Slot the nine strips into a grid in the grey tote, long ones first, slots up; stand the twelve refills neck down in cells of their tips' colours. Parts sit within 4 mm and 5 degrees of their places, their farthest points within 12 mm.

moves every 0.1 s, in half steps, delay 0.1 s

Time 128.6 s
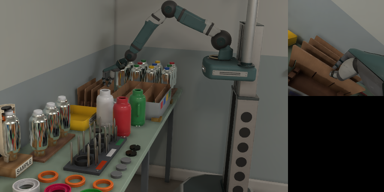C516 R449644809484598493407487534000t515538625i516556626m506543574e538527794

Rt500502499
Rt501513495i502486494m500500499
Rt503525489i505475487m500500497
Rt504533483i506469481
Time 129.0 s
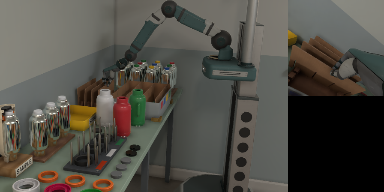C516 R449644809484598493407487534000t515540624i516553625m506543573e538527794

Ri506470482m500500497
R500492500m500500497
R500480500i506469482m500500497
R500470500m500500497
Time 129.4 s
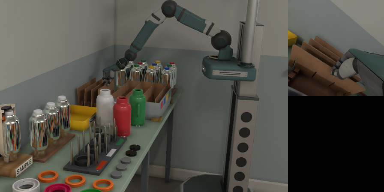C516 R449642809484598493407487534000t515541624i517553625m506543569e539526794

R500462500
R500454500m500500497
R500444500
R500430500t505531484m500500497
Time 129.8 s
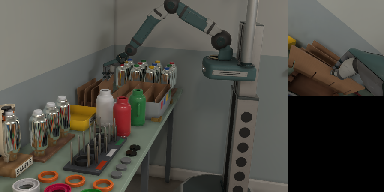C516 R449632809484598493407487534000t515541624i517553625m506543565e543519793

R500414500
R502408493500498496500
R508412482501494491500m500501499
R517434459503488484500
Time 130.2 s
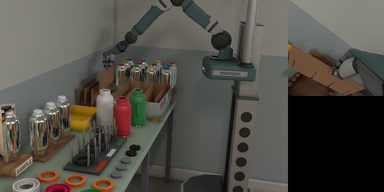C516 R450613808487599494406490532000t515541624i517553625m506544563e551508791

R527468430505478473500
R533492411506470466500
R537500405506468466500
R539500404506466466500
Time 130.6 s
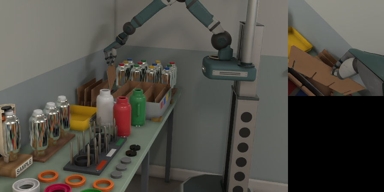C516 R458609791510599497401510513000t515541624i517553625m506544563e554505784

R538502402506464466500
R537506405507462467500
R535512410508458469500
R534514415509456473500
